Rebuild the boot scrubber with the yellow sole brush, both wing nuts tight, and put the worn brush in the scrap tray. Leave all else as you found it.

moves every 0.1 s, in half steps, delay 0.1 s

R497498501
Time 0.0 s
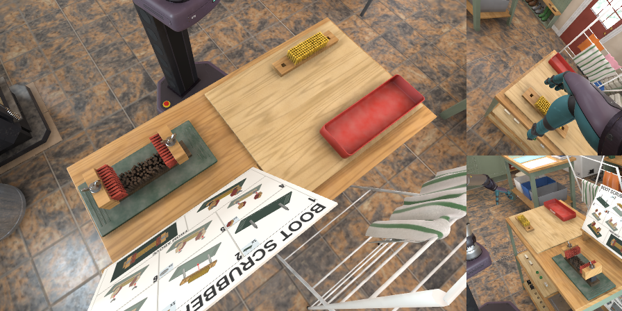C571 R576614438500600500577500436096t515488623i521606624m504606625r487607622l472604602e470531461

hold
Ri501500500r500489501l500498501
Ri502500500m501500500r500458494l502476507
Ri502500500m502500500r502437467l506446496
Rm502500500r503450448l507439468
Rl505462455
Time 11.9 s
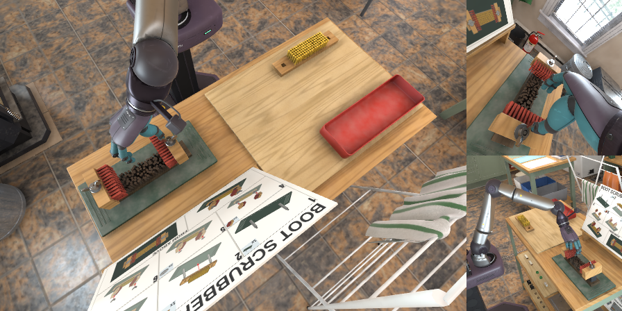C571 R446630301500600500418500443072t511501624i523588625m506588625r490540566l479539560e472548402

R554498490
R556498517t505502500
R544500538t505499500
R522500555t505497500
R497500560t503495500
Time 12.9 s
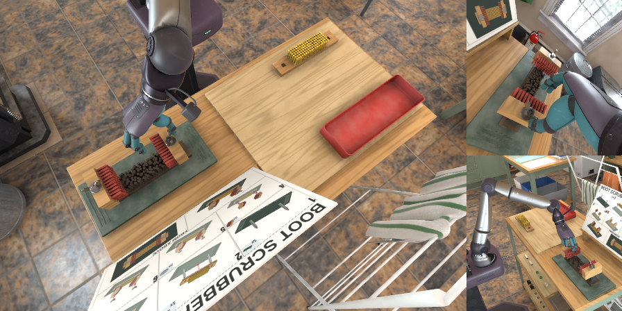C571 R451630308500600500418500443071t519502624i523588625m506588625r490540566l479539560e472545409

R477498447t495504501
R506498447t498506501
R528498453t501507501
R546498473t503506500
R555498495t505504500
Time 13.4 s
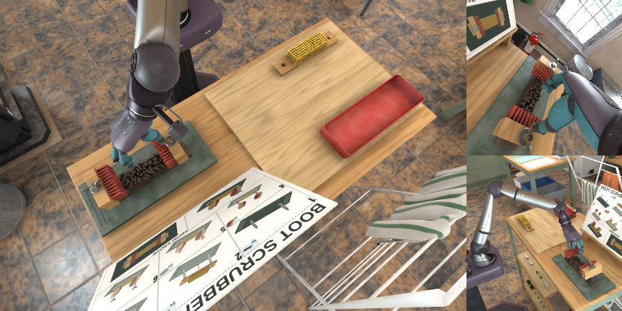C571 R448629298500600500418500443070t510504624i523588625m506588625r490540566l479539560e473549401

R553500522
R541500543t505498500
R515500557
R492498557t502495500
R466498542
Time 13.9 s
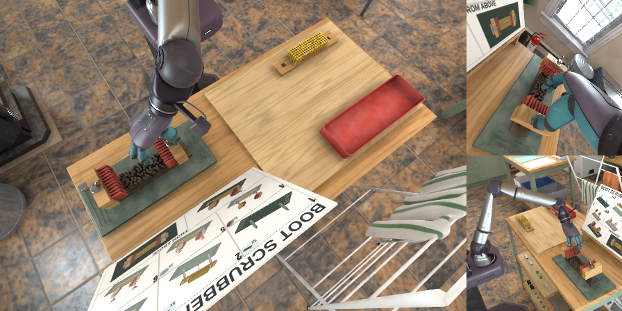C571 R457629302500600500418500443064t517510625i523588625m506588625r490540566l479539560e476548405

R454498523t498495500
R460500507t498498500
Rt498500500
hold
hold
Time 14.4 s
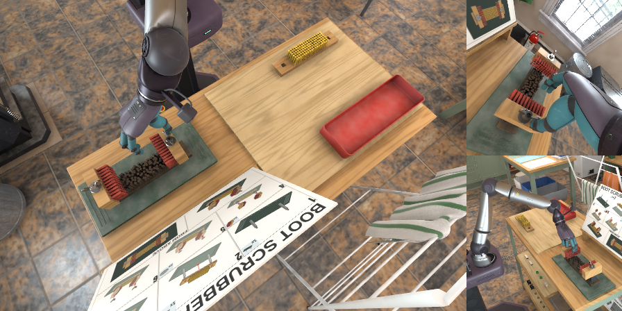C571 R450629308500600500418500443069t516505625i523588625m506588625r490540566l479539560e473545408

R511498502500496500500
R524500503500492500500t499504500i500495500m500495500
R537500505500488500500
R539502506499486502500t500504500i500495500m500495500
R537500505500488500500t500504500i500495500m500495500
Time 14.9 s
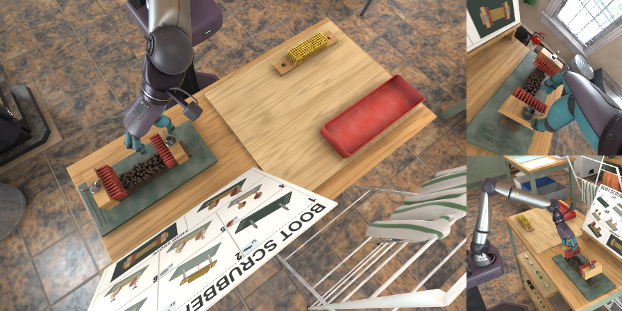C571 R454630308500600500420500440062t515508625i523585625m506585625r490540566l479539560e473545409

R533502504500490500500i500495500m500495500
R521500504500494500500t500504500i500495500m500495500
R509500504500496500500t500504500i500495500m500495500
Rt500504500i500495500m500495500
Rt500504500i500495500m500495500
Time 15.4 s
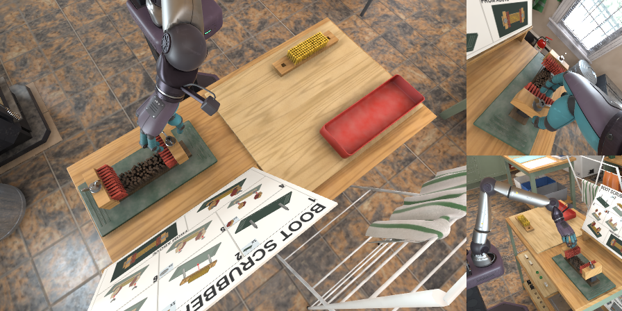C571 R460630309499600500424499435049t515513625i523577625m506577625r490540566l479539560e473545411

Rt500504500i500495500m500495500
Rt500505500i500495500m500495500
Rt500505500i500495500m500495500
Rt500505500i500495500m500495500
Rt500505500i500495500m500495500
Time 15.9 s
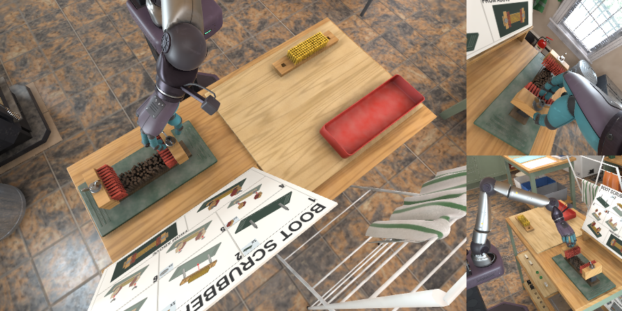C571 R460630309499600500425500434035t515520625i523569625m506569625r490540566l479539560e473545411

Rt500506500i500495500m500495500
Rt500506500i500495500m500495500
Rt500506500i500495500m500495500
Rt500506500i500495500m500495500
Rt500506500i500495500m500495500
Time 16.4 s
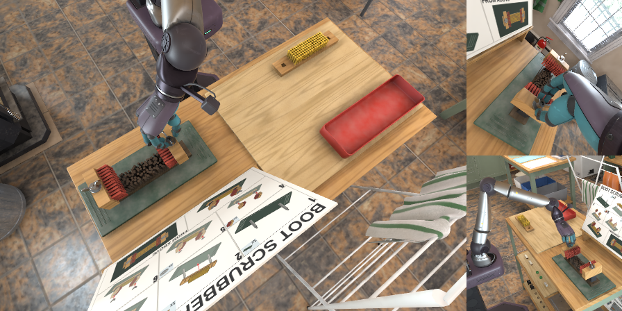C571 R460630309499600500425500434019t515528625i523561626m506561626r490540566l479539560e473545411

Rt500506500i500495500m500495500
Rt500502500i500498500m500499500
Rt500507498i499497499m500497498r500500499l500500499
Rt501512496i499495498m500495497r500500497l501500497
Rt501516494i499493497m500493496
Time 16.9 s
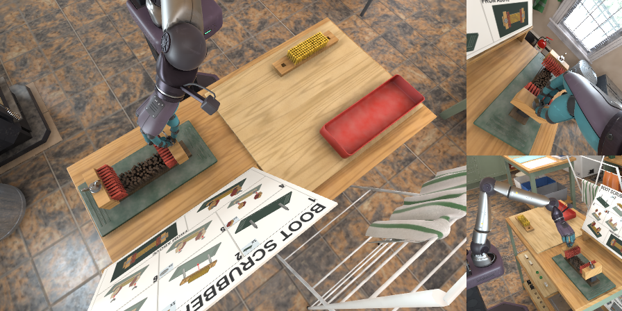C571 R460630309499600500425500434011t515532625i524558626m506558626r490540566l479539559e473545411

Rt501514495r500500497l501501497
Rt501515495i498491497m500492497r500500497l501500497
Rr500500497l500500498
Rr500500497l500500498
R499496502
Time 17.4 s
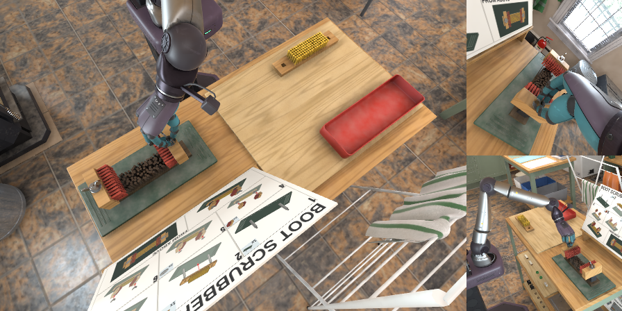C571 R460630309499600500425500434008t514534624i524556625m507557626r490540561l479539555e473545411

R499478502t503515495i499493497m499491496r500501497l500501498
R501460503
R506452509
R518458521500498500500t503515496r499501498l500501499
R536484537500496500500
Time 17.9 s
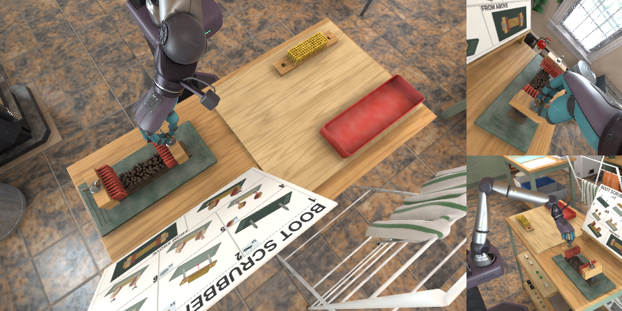C571 R460625309499600500425500434008t515534624i524556625m506557626r491541558l479540552e472544413

R553510555500494500500
R566536568500492500500t503515495r500502499l500501499
R573550578500490500500e488490537
R574558581500490500500
R576562582500490500500
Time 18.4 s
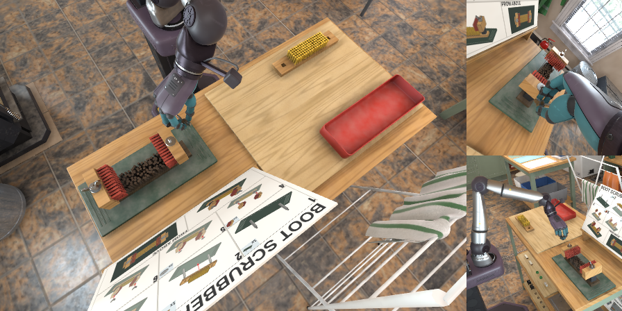C571 R472627321499600500428499431008t515534624i525556625m506557626r490543556l478542551e470541421

R576564582501490498500
R577564580501490498500
R575562579501490498500
R573564578500492500500
R563568569500492500500
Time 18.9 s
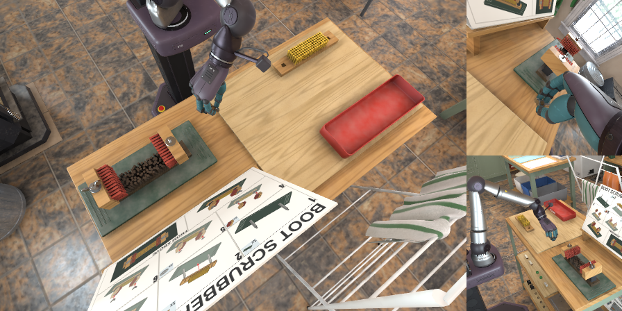C571 R489641338500600499433499426008t515534624i525556625m506557626r490543556l478542551e471541426

R551570557
R531566537501496498500
R514554519
R503534507
R499518502t502511497i498494498m500494497
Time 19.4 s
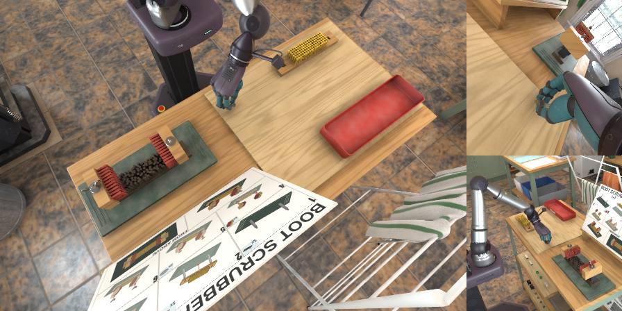C571 R499656350500600499436499423008t515534624i525556625m506557626r490543556l478542551e479544427

R497506501500500500500t501504499i499498499m500498499
R497504501t500499500i500501500m500501500
Rt500497500i500503500m500503500
Rt500495500i500505500m500505500
Rt500491500i500511500m500511500r500498504l500498504
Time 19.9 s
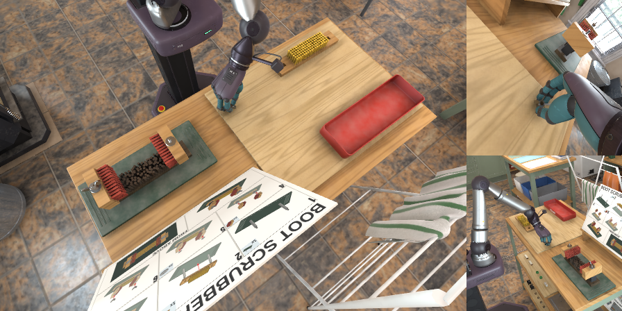C571 R499658350500600500436499423012t515532625i524558625m506559626r490543556l478542551e481545426

Rt500493500i500508500m500509500l500499503
Rt500496500m500505500r500498507l501498506
Rt500500499r500500504l500500503
Rt500502500i499500500r500500504l500500503
Rl500500502
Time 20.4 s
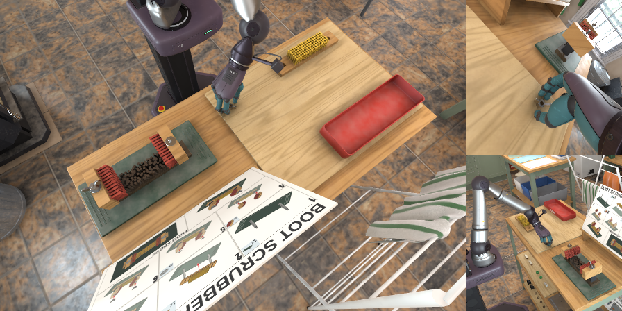C571 R499658350500600500436499423029t515524624i524568625m506569626r490541562l478540556e481545426

R496498500r500500502
Rm500499500r500500502
Rl501500501
Rr500499501
hold
Rl500499501
R497488501
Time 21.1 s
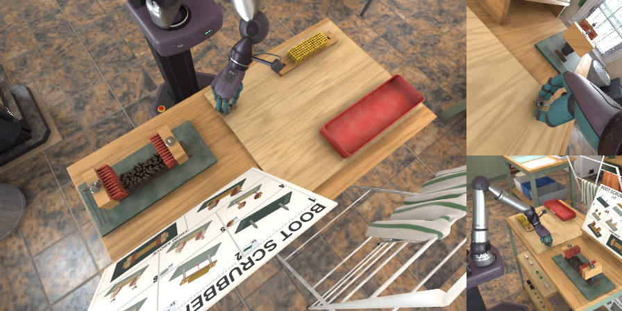C571 R499658349500600500436499423027t515526625i523568625m506568626r490540566l479540559e481544426

R497468501
R494444498t500489500i500511500m500511500
R489428495t500479500i500521500m500521500
R472424480500502500500i500518500
R450428459500504500500
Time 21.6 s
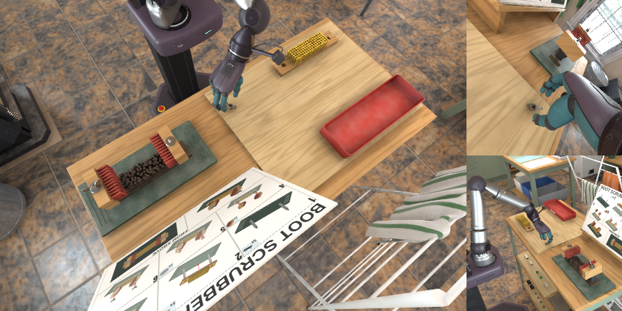C571 R497647348500600499436499423062t515509625i523586626m507586626r490540566l479539560e473541429

R428434442500506500500
R414436430500508500500
R410438426500508500500
R407438423500510500500
R405442422500510500500
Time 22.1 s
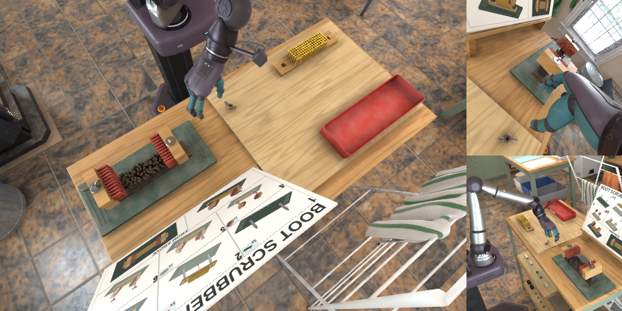C571 R483635335500600500433500426069t515505625i523588625m506588626r490540566l479539560e467539428

R403448421500510500500
R402456420499508502500
R400464419499508502500
R398474418499508502500
R398480415498510499500
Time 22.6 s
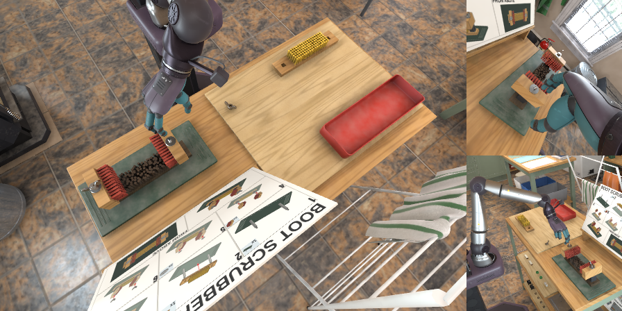C571 R462625317499600500428500431069t515505625i523588625m506588626r490540566l479539560e467540421

R398486415498510499500
R398488415498510499500
R398488415499508502500
R398488415499508502500
R397488417497510501500
